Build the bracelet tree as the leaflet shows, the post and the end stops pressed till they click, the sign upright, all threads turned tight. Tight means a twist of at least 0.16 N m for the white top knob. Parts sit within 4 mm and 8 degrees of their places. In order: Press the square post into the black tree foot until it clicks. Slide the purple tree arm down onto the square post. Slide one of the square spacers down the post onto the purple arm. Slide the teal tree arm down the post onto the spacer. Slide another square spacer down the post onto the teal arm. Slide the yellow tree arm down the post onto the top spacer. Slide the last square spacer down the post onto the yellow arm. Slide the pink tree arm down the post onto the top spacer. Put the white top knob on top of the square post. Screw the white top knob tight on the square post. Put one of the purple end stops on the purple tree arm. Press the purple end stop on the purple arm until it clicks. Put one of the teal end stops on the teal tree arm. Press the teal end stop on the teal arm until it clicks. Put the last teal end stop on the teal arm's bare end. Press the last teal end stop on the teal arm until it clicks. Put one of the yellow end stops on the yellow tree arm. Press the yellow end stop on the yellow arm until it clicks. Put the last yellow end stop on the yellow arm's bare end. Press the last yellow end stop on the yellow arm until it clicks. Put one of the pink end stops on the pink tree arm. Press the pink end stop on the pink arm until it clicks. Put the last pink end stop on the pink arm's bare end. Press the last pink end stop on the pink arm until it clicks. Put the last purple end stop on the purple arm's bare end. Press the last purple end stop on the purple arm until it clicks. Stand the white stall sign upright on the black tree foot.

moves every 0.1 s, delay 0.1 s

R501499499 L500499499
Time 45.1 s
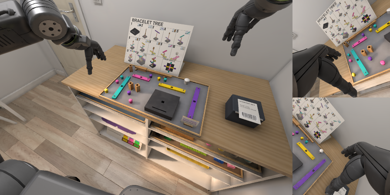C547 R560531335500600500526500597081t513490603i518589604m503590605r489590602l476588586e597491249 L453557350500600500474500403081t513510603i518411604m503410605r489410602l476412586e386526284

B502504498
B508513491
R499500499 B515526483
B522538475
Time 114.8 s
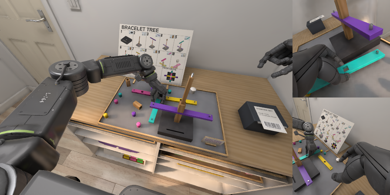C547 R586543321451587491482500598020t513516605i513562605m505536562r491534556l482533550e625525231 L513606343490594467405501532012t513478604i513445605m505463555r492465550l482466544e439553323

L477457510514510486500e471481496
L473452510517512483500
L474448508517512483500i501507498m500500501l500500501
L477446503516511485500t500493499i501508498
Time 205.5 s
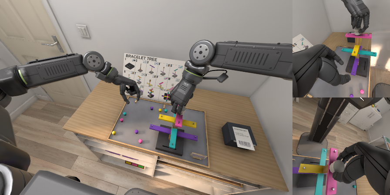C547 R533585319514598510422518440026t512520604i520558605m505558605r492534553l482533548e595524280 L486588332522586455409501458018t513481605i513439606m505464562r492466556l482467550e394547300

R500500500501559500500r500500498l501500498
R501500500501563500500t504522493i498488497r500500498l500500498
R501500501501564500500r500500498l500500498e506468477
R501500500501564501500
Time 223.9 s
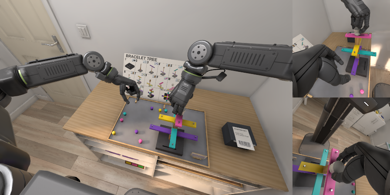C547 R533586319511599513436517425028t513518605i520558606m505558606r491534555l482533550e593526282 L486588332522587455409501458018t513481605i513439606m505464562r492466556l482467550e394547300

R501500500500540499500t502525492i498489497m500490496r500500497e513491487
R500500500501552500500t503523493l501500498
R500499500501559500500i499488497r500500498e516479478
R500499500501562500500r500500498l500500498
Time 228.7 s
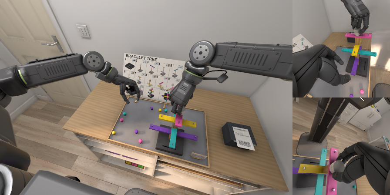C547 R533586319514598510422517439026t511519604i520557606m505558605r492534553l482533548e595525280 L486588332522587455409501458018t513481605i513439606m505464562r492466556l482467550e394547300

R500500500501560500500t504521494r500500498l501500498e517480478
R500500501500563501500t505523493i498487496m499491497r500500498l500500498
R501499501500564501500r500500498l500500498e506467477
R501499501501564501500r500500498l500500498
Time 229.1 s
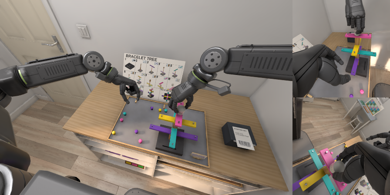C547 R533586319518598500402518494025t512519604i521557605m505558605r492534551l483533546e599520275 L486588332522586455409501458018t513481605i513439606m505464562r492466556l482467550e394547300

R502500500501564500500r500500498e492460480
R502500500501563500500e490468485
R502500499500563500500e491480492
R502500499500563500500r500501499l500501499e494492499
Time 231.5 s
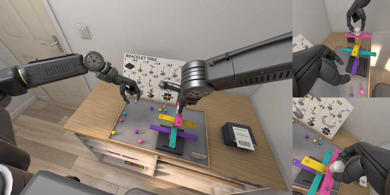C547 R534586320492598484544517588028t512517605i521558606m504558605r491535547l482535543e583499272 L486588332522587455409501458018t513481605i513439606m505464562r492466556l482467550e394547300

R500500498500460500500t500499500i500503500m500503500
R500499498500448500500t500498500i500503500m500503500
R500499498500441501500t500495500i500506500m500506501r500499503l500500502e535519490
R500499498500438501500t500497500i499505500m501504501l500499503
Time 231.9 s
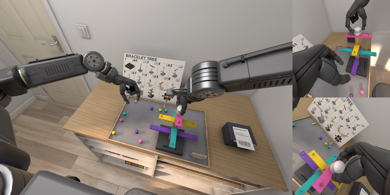C547 R533586319502598482492518598035t512515605i521562606m504562605r491535548l482535543e592503269 L486588332522587455409501458018t513481605i513439606m505464562r492466556l482467550e394547300

R500499498500437501500r500498504l500498505
R499499498500437501500m501501500r500499505
R499499499500437501500l500500502
R499499498500436501500r500501503l501500501
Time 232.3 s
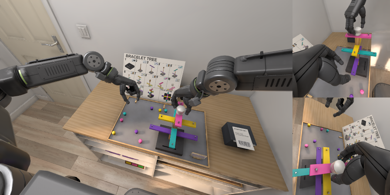C547 R533586319514598487430519569040t512513605i520565606m505565606r491533554l482533548e602513269 L486588332522587455409501458018t513481605i513439606m505464562r492466556l482467550e394548300

R500500498500436502500r500500501l501500501e510542513
R500500497500436502500r500500501l501499502
R500499497500436502500l500500501
R500499497500436501500t501503500i500497500m500497500l500500501e486527523
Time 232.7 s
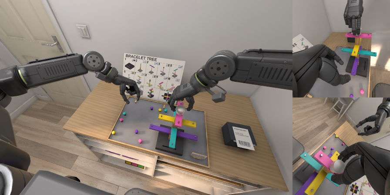C547 R533586319518598498403518513040t512513605i520565606m506565605r491533555l482533549e604523272 L486588332522587455409501458018t513481605i513439606m505464562r492466556l482467550e394547300

R500499497500436501500t501506500i500494500m500495500e478514524
R500500497500438500500m500495500e471495522
R500500497500446500500t500505500i500494500m500494500e470487519
R501499498500457500500t500505500i500494500m500494500
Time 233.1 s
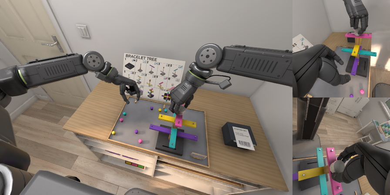C547 R533586319514598510418517445030t513518605i520560606m506561606r491533555l482533550e599529278 L486588332522587455409500458018t513481605i513439606m505464562r492466556l482467550e394547300

R501499498500474500500t500501499i500498499m500499499
R501499499500491500500t500510497i499495498m500497498r500500499l500500499
R501499499500510500500t500519495i499492498m500493497r500500497l500500498e501496498
R501499499500525499500t501523493i499489497m499490496l501500498
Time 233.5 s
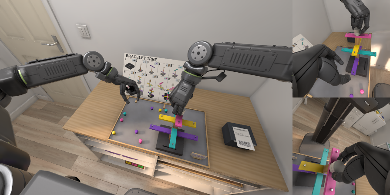C547 R533586319511599513437517424027t513519604i520559605m505559605r491533555l482533549e593527282 L486588332522587455409501458018t513481605i513439606m505464562r492466556l482467550e394547300

R500499499500540499500i499488497l501501498e513489487
R500500499500552500500m499489497r500500498l501501498
R500499500501559500500t503522493i498488497r500500498e517480478
R500500500501562500500r500500498l500500498
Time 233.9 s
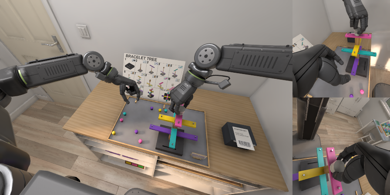C547 R533586319517598507410518460025t512520604i521558605m505558605r492534552l482534547e597524278 L486588332522586455409501458018t513481605i513439606m505464562r492466556l482467550e394547300

R501500501500563500500e505467478
R501500501500563501500r500500498l500500498
R502500500501564501500e492463482
R502500500501563500500e491469486
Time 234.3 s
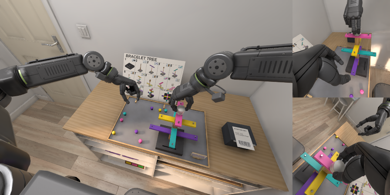C547 R533586319517598494406518530025t512520604i520558605m505558605r492533550l482534545e600514271 L486588332522587455409501458018t513481605i513439606m505464562r492466556l482467550e394548300

R501500499500563500500t503522493r500501498l500501499e492481492
R501500500500563500500e493491499
R502500500500564500500e491497505
R502500500501564500500
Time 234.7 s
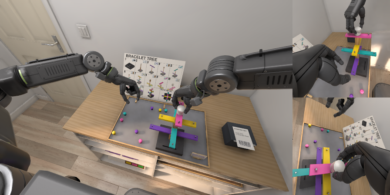C547 R534586319508598483457519588025t512520604i520558605m505558605r492534548l482535543e597505268 L486588332522586455409501458018t513481605i513439606m505464562r492466556l482467550e394547300

R502500499501564500500
R502500499501563499500t504522493r500501500
R502500499501555499500
R501500499501545499500e471490512
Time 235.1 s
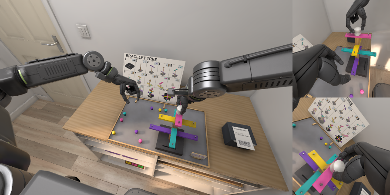C547 R534586319495598483525518595025t513520604i520558605m505558605r492535548l482535543e588502271 L486588332522587455409501458018t513481605i513439606m505464562r492466556l482467550e394547300

R501500498500528500500
R501500499500515500500
Rt503523493r500501499
hold
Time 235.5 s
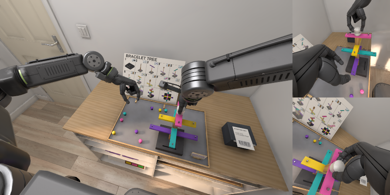C547 R534586319491599485548517586025t513520604i520558605m504557605r492535547l482535543e584500273 L486588332522587455409501458018t513481605i513439606m505464562r492466556l482467550e394547300

hold
hold
R500500499499498500500t502512498i499494499m500495499
R500500499499494500500t501500500i500500501m500499500
R500500499500485500500t500499500i500501500m500501500
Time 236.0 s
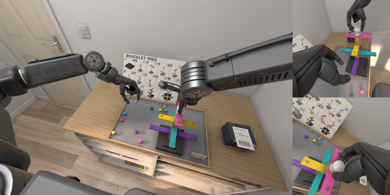C547 R534586320492598484546517587027t513518605i520558606m504558605r492536547l482535543e584500273 L486588332522587455409501458018t513481605i513439606m505464562r492466556l482467550e394547300

R500500498500474500500t500499500i500502500m500502500
R499499498500460500500t500499500i500502500m500503500e524509491
R499498498500449501500t500498500i500503500m500503500
R500498498500441501500t500495500i500505500m500506500r500499503l500500501e533517488
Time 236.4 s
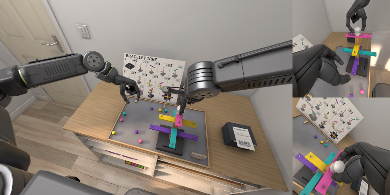C547 R533586319497598482517518597031t513517605i520560606m504560605r492536547l482535543e588502271 L486588332522586455409501458018t513481605i513439606m505464562r492466556l482467550e394547300

R500499498500438501500t500496500m501504500l501498503
R500499498500437501500t500498500r500498504l500498504
R500499498500437501500r500499504l500499502
R500499499501436501500l500500501
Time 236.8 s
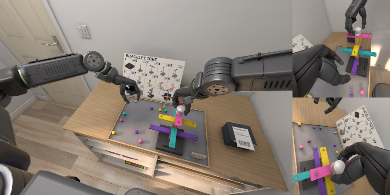C547 R533586319510598484451519585039t513513605i520565606m505565605r492534551l482533547e598508268 L486588332522587455409501458018t513481605i513439606m505464562r492466556l482467550e394547300

R500499498500436501500r500500503l500500501
R500500498500436501500e508541514
R500500497500436502500l500500501
R499500497500436502500r500500502l500500501e492530520
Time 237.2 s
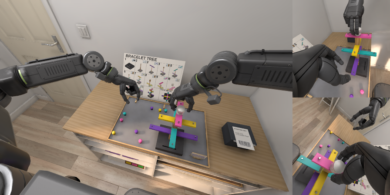C547 R533586319518598496404519522039t513513605i520565606m505565605r492534554l482533548e604524272 L486588332522587455409501458018t513481605i513439606m505464562r492466556l482467550e394547300

R499500497499436501500t500504500i500496500m500497500l501500502
R500499497500436501500t500506500i500494500m500495500e476508524
R500499497500438501500i500494500m500495500e470492522
R501499497500445501500t500505500i500493500m500495500e471487518
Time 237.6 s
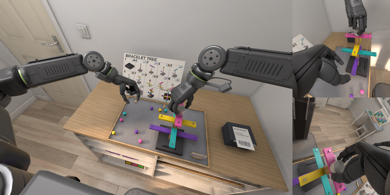C547 R533586319515599508414517452030t513518605i520560606m505561605r492534556l482533550e599529278 L486588332522587455409501458018t513481605i513439606m505464562r492466556l482467550e394547300

R501499498500456500500t500502500i499493500m500495500
Rt500502499i499498499m500499499e484494509
R501499499500492499500t500511497i499495498m500497498r500500498
R501500499500510499500t500520494i499491497m500493497l500500498
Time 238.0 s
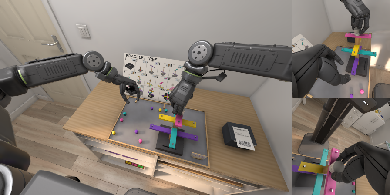C547 R533586319511599513437517424028t514517605i520558606m505559605r492534556l483533550e594527282 L486588332522587455409501458018t513481605i513439606m505464562r492466556l482467550e394547300

R501500499500524499500t501524493i499488497m500490497r500500497
R500500499501540500500i498487497e515493487
R500500500501552500500r500500498l500500498
R500500500501560500500r500500498e518481478
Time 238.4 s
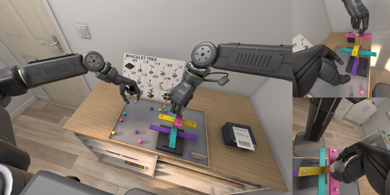C547 R533586319516598508414518452026t512519604i521557606m506558605r492534553l482533547e597524278 L486588332522587455409501458018t513481605i513439606m505464562r492466556l482467550e394547300

R500500501500562500500r500500498l501500498
R501500501500563500500e505466477
R501500501501563500500m499490497r499500498l500501498
R502500501501564500500e492461481
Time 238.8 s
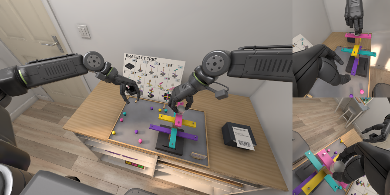C547 R533586319518598497402518512026t512519604i520557606m506558605r492534551l483533546e600517273 L486588332522587455409501458018t513481605i513439606m505464562r492466556l482467550e394547300

R502500500501563500500t504523493r500500498e491469486
R502500500500563500500e492481492
R502500499500563500500i498488496r500501498l500501499e495493499
R502500500501564500500e492497505
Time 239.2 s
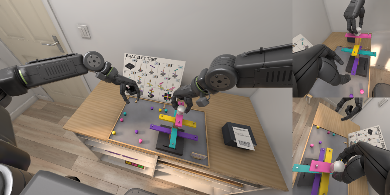C547 R534586319511598485442519579025t513520604i520557606m505558605r492534548l482534544e597505267 L486588332522586455409501458018t513481605i513439606m505464562r492466556l482467550e395547300

R502500499501564500500
R502500499501564500500
R502500499501563499500e465483513
R502500498501555499500
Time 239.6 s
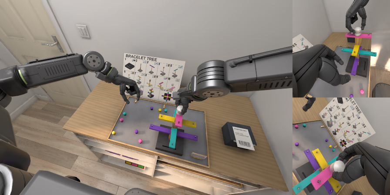C547 R533586319499598482500518598025t513520604i520557605m505558605r492535548l482535543e593504269 L486588332522587455409501458018t513481605i513439606m505464562r492466556l482467550e394547300

R502500498500545499500
R502500498500528499500
hold
R501500498500505500500
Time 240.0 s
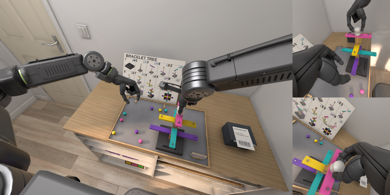C547 R534586319492598484545517587025t513519604i520557605m505558605r492535548l482535543e584500272 L486588332522586455409501458018t513481605i513439606m505464562r492466556l482467550e395547300

hold
hold
hold
R501500498500498500500t501512498i499494499m500495499r500501500
R501500498500494500500t501500500i500500501m500499500r500500499
